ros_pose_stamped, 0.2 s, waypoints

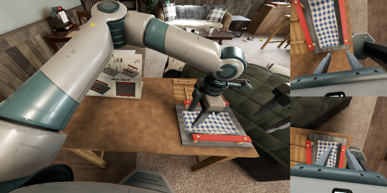R 428 -450 976, 0 0 -100, -99 -11 0, 61. L 411 -163 976, 0 0 -100, -99 -11 0, 64. Base. Head 9 48. Camera 133 8 1386, 66 11 -75, 16 -99 0
right_pose: {position: {x: 0.4283, y: -0.4499, z: 0.9762}, orientation: {x: 0.744, y: -0.668, z: 0.000, w: 0.001}}
right_gripper: {position: 0.0606}
left_pose: {position: {x: 0.4110, y: -0.1630, z: 0.9761}, orientation: {x: 0.744, y: -0.668, z: 0.001, w: 0.000}}
left_gripper: {position: 0.0637}
base: {forward: 0.0000, left: 0.0000, turn_left: 0.000}
head: {pan: 0.160, tilt: 0.838}

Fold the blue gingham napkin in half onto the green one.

right_pose: {position: {x: 0.3738, y: -0.4891, z: 1.0062}, orientation: {x: 0.744, y: -0.668, z: -0.002, w: 0.000}}
right_gripper: {position: 0.1280}
left_pose: {position: {x: 0.3951, y: -0.0643, z: 0.9961}, orientation: {x: 0.739, y: -0.674, z: 0.000, w: -0.001}}
left_gripper: {position: 0.1278}
base: {forward: -0.0002, left: 0.0002, turn_left: 0.001}
head: {pan: 0.161, tilt: 0.837}
